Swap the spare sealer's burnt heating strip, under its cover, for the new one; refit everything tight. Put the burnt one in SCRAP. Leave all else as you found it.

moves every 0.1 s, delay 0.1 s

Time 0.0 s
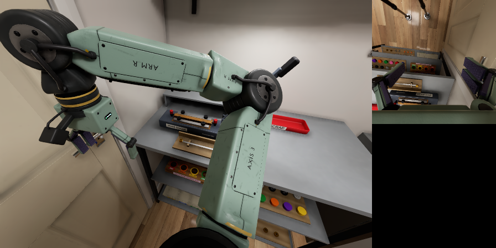C540 R451571309500600500403500523120e536540321 E513540

hold
R503501507500503500500
R509502518500508500500
R516504533500512500500
R522505546500513500500
R526506553500512500500
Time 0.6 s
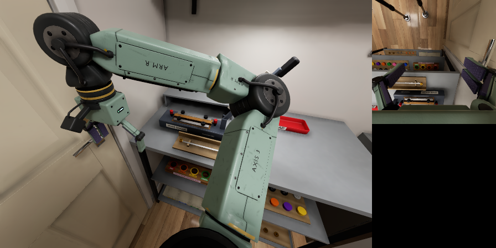C540 R456573319500600500406500535120e540542321 E513540

R528507556500512500500
R528507556501513500500
R527507557501513500500
R526507556501512499500e507499495
R527507556501512499500e505489491
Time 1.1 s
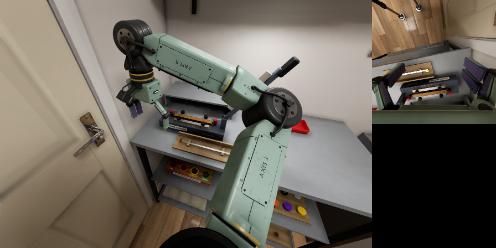C540 R472577351500600499418500557120e549549318 E513540

R524505548501513500500e502491494
R518503536501512500500
R510502522502509500500
R503501509
hold
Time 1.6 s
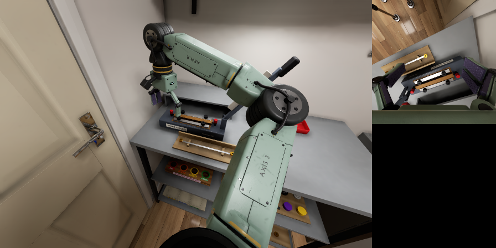C540 R481578368500600500430500571120e550547317 E513540

R499500500
hold
hold
R501503504499522500460
R503506509499543500460
R504507511500551499460
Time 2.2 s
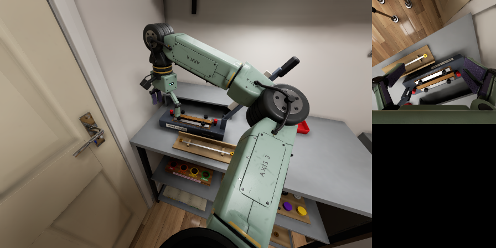C540 R481579369500600500447500585118e549545317 E513540

R504507511500552500460
R504507510500553500460
R505507510500552500460e499499500
R504507511501552500460e500503502
R504508511500553500460e499502502
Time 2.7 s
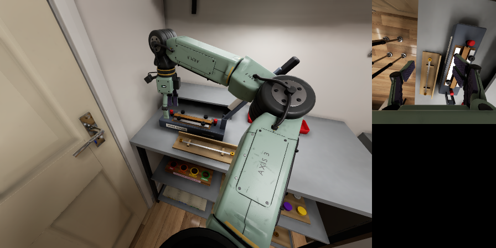C540 R483583374500600499530501595082e548541315 E513540

R504508511500552500460e499505504
R504508511500553500468e499504503
R504508511500553500500e499504503
R504507511501553500500e498505504
R504507511501553500500
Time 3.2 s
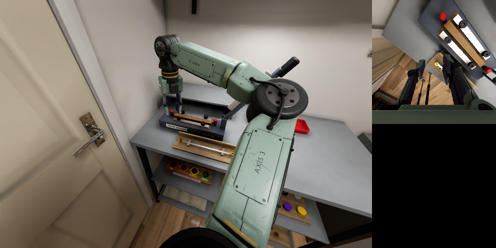C540 R486588381500600499598501520032e547544318 E513540

R504508511500553500500e497498501
R504507511500553500500e497505505
R504508511500553500500e497505505
R504508511500553500500e496499502
R504507510500552500500e497501503
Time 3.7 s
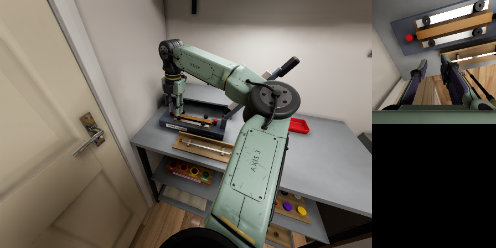C540 R488592387500600500570500429031e546545319 E513540

R504507510500552500500e498506505
R504508511500552500500e497503503
R504509510500552500500e495498502
R503509509500551500500e495496501
R503510507500540500500e496498502
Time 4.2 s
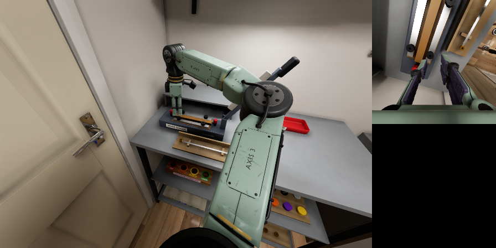C540 R490596392500600500481500402031e544545321 E513540

R502511506500527499500
R502508503500514500500
hold
R500500500501500500500
hold
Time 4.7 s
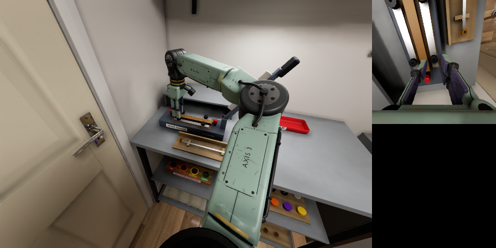C540 R491600394500600500449500414031e543546321 E513540

hold
R501501500500503500500
R501502500499506500500
R501503500499507500500
R500504500500506500500
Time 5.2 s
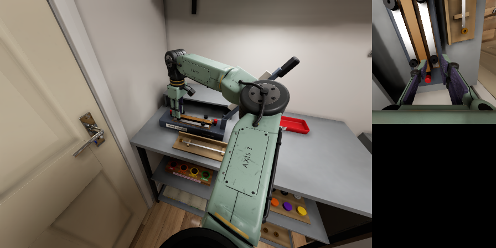C540 R491600394500600500445500417031e543546321 E513540

R500506500500504500500
R500509500
R500512500
R500511500
R500507500
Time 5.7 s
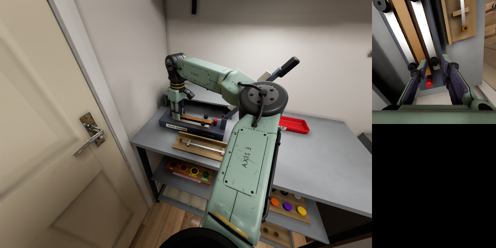C540 R491604394500600500440500420031e544547321 E513540

hold
hold
hold
R500500500500500500469
hold
hold
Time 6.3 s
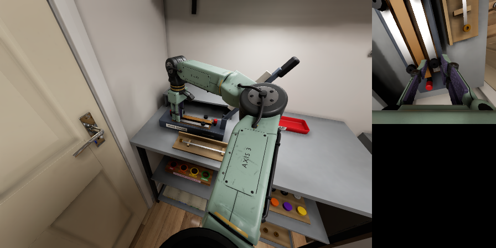C540 R491606394500600500441500420029e544548321 E513540

hold
hold
hold
hold
hold
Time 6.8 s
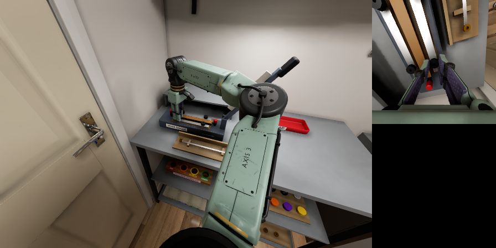C540 R491606394500600500440500420020e544548321 E513540

R500500500500487500500
R500500500500465500500
R500499500500450500500
R500499500500445500500
R500499500500443500500
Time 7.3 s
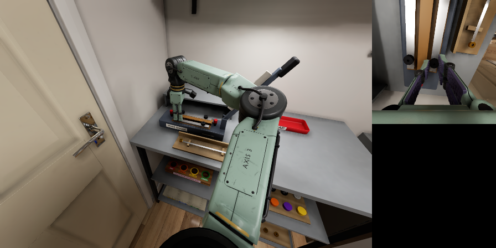C540 R491606394500600500501500400020e545551322 E513540

R500499500500443500500
R500499500500444500500
R500499500500443500500
R500499500500444501500
R500499500500443501500
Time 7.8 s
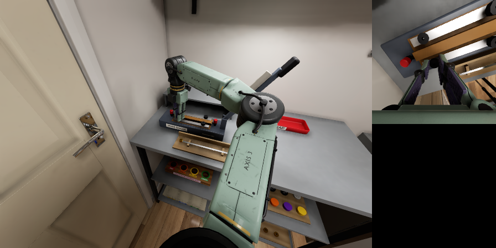C540 R491606394500600500581500441020e546555323 E513540

R500499500500443500500
R500499500501444501500
R500499500501443501500
R500499500500443500500
R500499500500444500500
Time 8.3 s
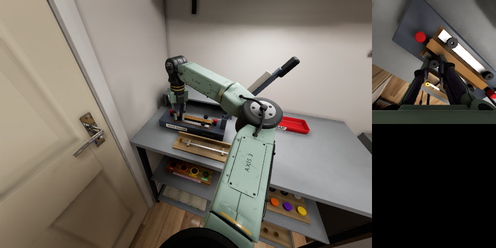C540 R491606394500600500587500549020e547559324 E513540

R500499500500443500500
R500499500500443501500
R500499500500443501500
R500499500500444500500
R500499500500443500500
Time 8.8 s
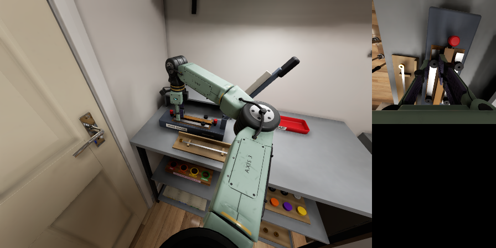C540 R491606394500600500500500600020e547562325 E513540

R500499500500444500500e500500500
R500499500500444500500e500496499
R500499500500444500500
R500499500500445500500
R500499500500443500500
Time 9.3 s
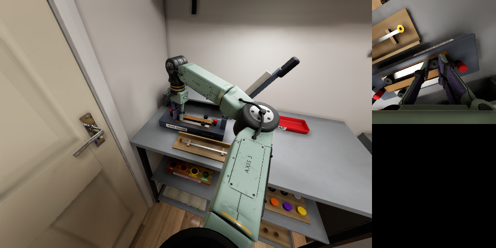C540 R491606394500600500419500559020e547562325 E513540

R500499500500444500500
R500499500500444500500
R500499500500444500500
R500499500500457500500
R500499500500479500500
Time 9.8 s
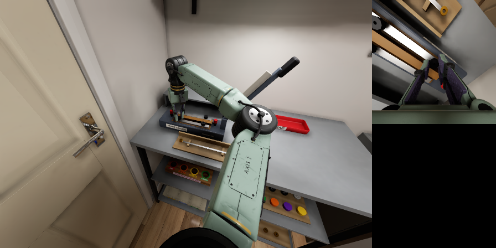C540 R491606394500600500407500463020e547565326 E513540

R500499500500494500500
hold
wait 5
R500498500500500500510
R500498500500500500509
hold
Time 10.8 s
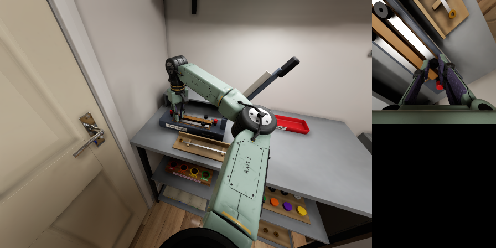C540 R491606394500600500412500453021e547565326 E513540

hold
R500501500
hold
R500500500500513500500
R500500500500537500500
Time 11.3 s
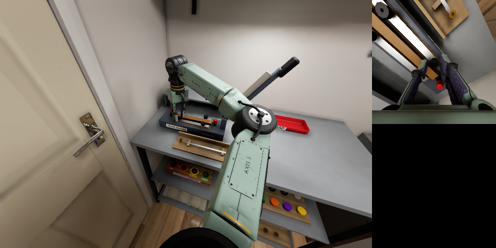C540 R491606394500600500409500459029e547565326 E513540

R500500499500555500500
R501500499500560500500
R500500500500559500500
R500500500500561501500
R500500500500561500500
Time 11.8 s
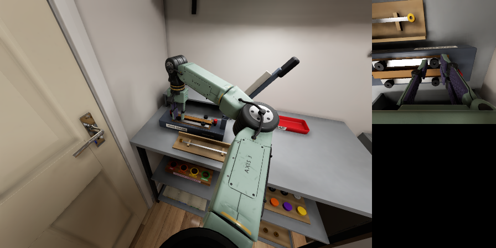C540 R491606394500600500420500560029e547562325 E513540

R500500500500561500500
R499500500500559500500
R500500500500561500500
R500500500500561500500
R500500500500561501500
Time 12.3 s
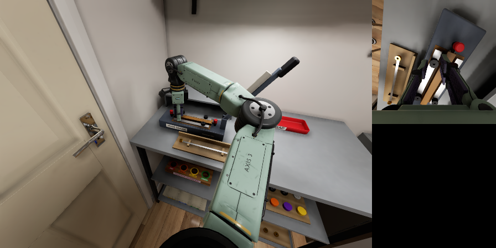C540 R491606394500600500518500598029e546558324 E513540

R500500500500561500500
R500499500500561500500
R499500500500560500500
R500500500500561500500
R500500500500560500500
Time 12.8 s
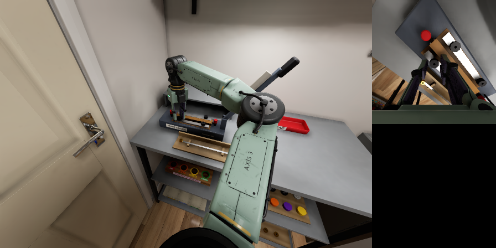C540 R491606394500600500596500527029e546554323 E513540

R500500500500561500500
R500500500500560500500
R500500501500561500500e498493498
R500500500500561500500e500502501
R500500500500561500500
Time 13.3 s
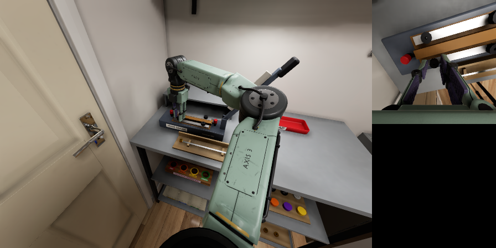C540 R491606394500600500574500433029e545550322 E513540

R500500500500547500500
R500499500500524500500
hold
hold
hold
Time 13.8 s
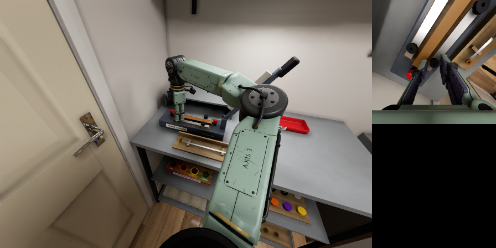C540 R491606394500600500528500404029e545549321 E513540

hold
hold
R500501500
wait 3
R500500500500500500485
hold
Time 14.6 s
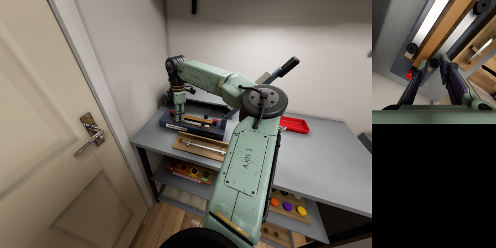C540 R491606394500600500528500404028e545549322 E513540

hold
hold
hold
hold
R500500500500488500492
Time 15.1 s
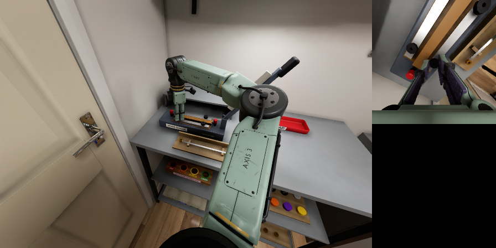C540 R491606394500600500528500404020e545549322 E513540

R500500500500466500500
R500499500500450500500
R500499500500444500500
R500499500500444500500
R500499500500445500500
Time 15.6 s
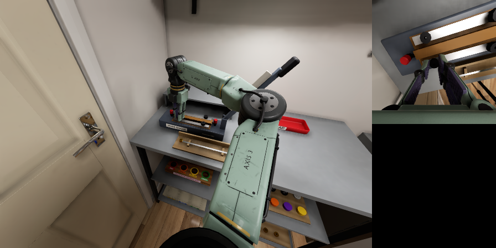C540 R491606394500600500590500456020e546553323 E513540

R500499500500444500500
R500499500500444500500
R500499500500445500500
R500499500500445501500
R500498500500445501500
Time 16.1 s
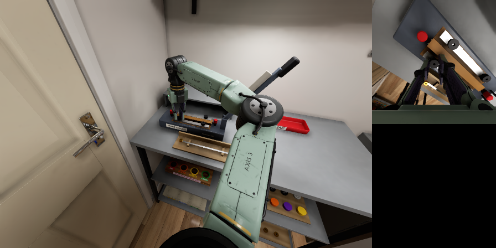C540 R491606394500600500589500545020e546557324 E513540

R500498500500444500500
R500498500500445500500
R500498500500444501500
R500498500500445501500
R500498500500444500500
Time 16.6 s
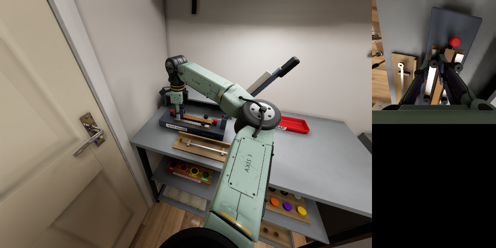C540 R491606394500600500497500600020e547561325 E513540

R500498500500444500500
R500498500500445500500
R500497500500445500500
R500497500500444500500e500494498
R500497500500444500500
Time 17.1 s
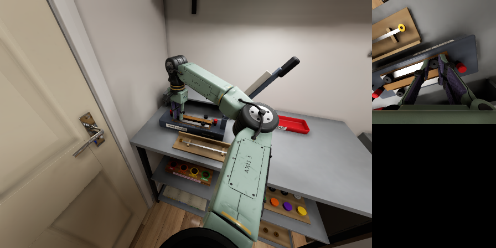C540 R491606394500600500412500548020e547562325 E513540

R500497500500445500500
R500497500500444500500
R500497500500444500500
R500497500500457500500
R500497500500478500500
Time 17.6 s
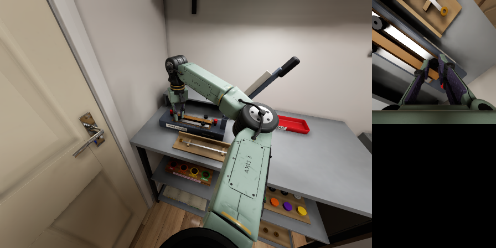C540 R491606394500600500410500456020e547564325 E513540

hold
hold
R500499500
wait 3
R500499500500500500510
R500499500500500500509
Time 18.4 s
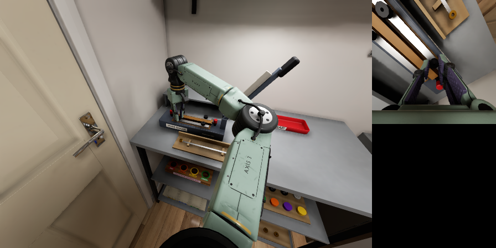C540 R491606394500600500412500452020e547564326 E513540

hold
R500501499
R500501499500501500500
R500500500500520500500
R500499500500544500500
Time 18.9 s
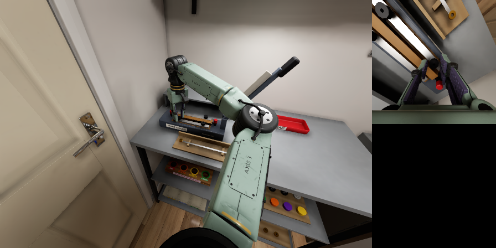C540 R491605394500600500407500462029e547563326 E513540

R500500500500557500500
R500500500500559500500
R501500500500561500500
R500500500500561501500
R500500500500561501500
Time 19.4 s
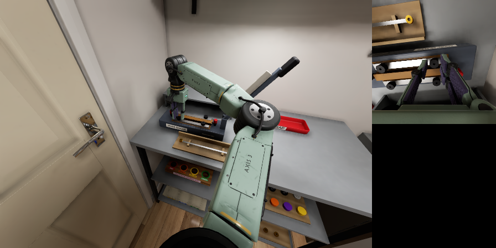C540 R491605394500600500424500565029e547560325 E513540

R500500500500560500500
R500500499500561500500
R500500500500561500500
R500500500500562500500
R499500500500560500500
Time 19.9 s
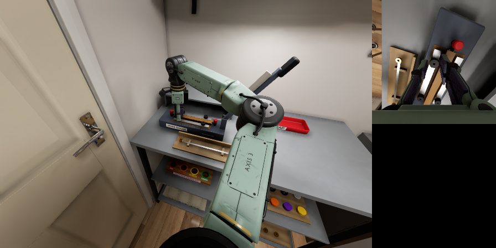C540 R491605394500600500525500597029e546556324 E513540

R499500500500559500500
R500499500500561500500
R500500500500561500500
R500500501500560501500
R500500500500560500500
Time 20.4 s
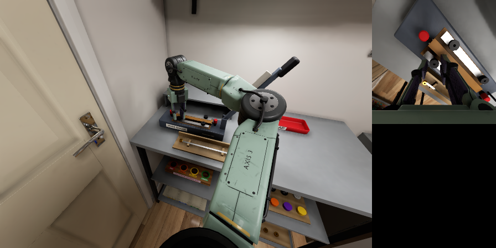C540 R491606394500600500598500520029e545551322 E513540

R500500500500560500500e500498499
R500500500500559500500e501503501
R501501501500558500500
R500500501500539500500
R499499500500516500500
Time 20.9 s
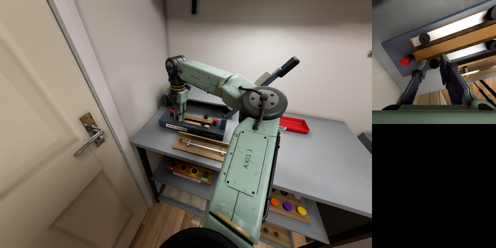C540 R491606394500600500570500428029e545549322 E513540

hold
hold
R500500500500500500485
hold
hold
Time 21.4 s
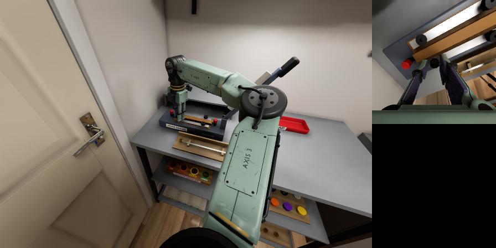C540 R491606394500600500567500426021e545549322 E513540

R500500500
hold
R500500500500500500492
R500500500500498500500
R500500500500480500500
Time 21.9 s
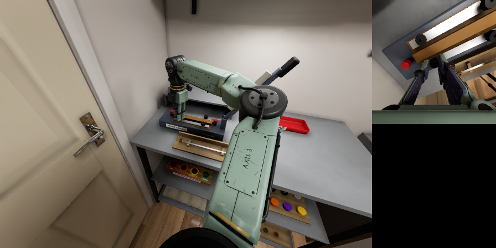C540 R491606394500600500568500427020e545549322 E513540

R500500500500456500500
R500500500500442500500
R500500500500441500500
R500500500500440500500
R500500500500440500500
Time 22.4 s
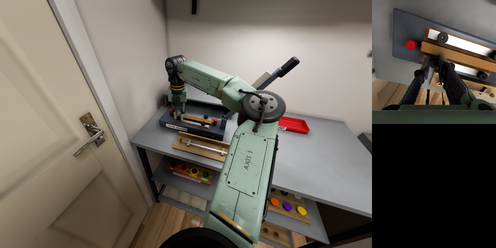C540 R491606394500600500599500515020e546554323 E513540

R500499500500439500500
R500499500500440500500
R500499500500439500500
R500499500500439500500
R500499500500439500500
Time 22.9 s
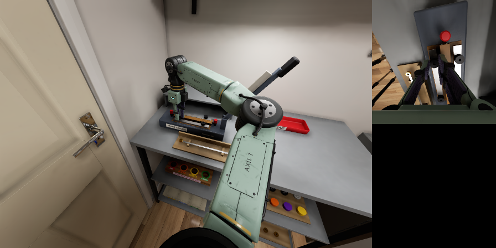C540 R491606394500600500540500591020e546558324 E513540

R501499500500439500500
R501499500500440500500
R500498500500440500500
R500498500500439500500
R500498500500440500500
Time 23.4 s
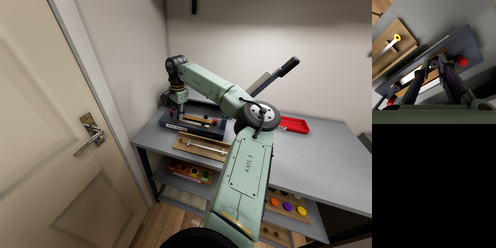C540 R491606394500600500427500569020e547562325 E513540

R500498500500439500500
R500498500500439500500e499494499
R500498500500440500500
R500498500500441500500
R500498500500460500500
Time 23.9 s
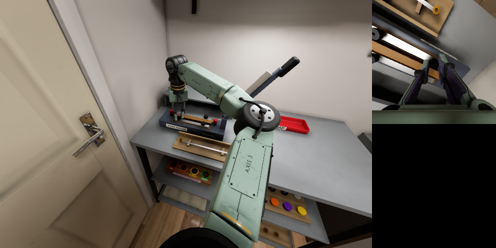C540 R491605394500600500406500466020e547562325 E513540

R500498500500482500500
hold
hold
R500500500
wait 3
R500500500500500500510
R500500500500500500509
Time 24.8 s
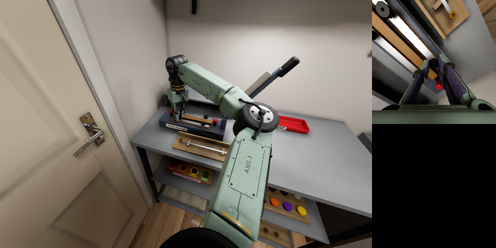C540 R491605394500600500413500451020e547563325 E513540

hold
hold
hold
R500500500500515500500
R500500500500537500500
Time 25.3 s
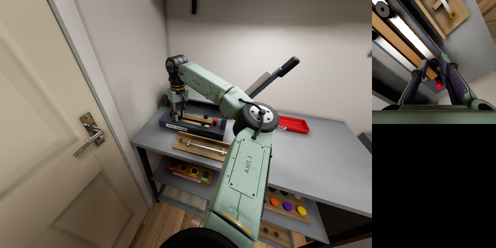C540 R491605394500600500411500454029e547563325 E513540

R500499500500551500500
R500500499500556500500
R500500499500557500500
R500500500500556500500
R500500500499557500500
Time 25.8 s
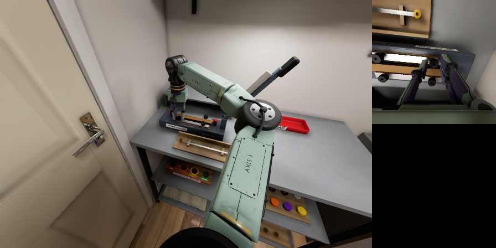C540 R491605394500600500411500545029e547559324 E513540

R500500500499556500500
R500500500500557500500
R500500500501557500500
R500500499500556500500
R500500500500556500500
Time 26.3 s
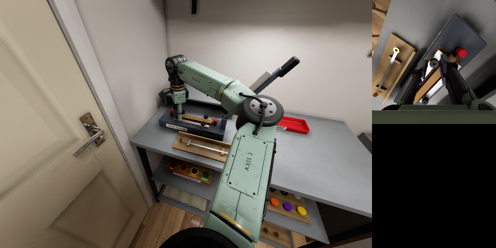C540 R491605394500600500484500599029e546556324 E513540

R499500500500557500500
R499500500500557500500
R499500500500556500500
R500500501500555500500
R500500500500556500500
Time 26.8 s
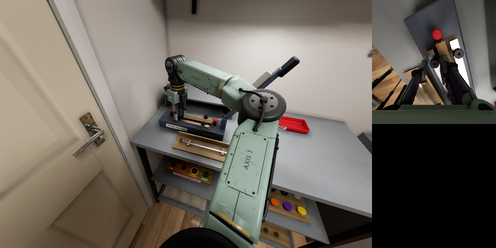C540 R491605394500600500583500556029e545551322 E513540

R500500500500557500500e501500499
R500500500500557500500
R501501501500556500500e500499499
R500500500500542500500e501501500
R500500500500519500500
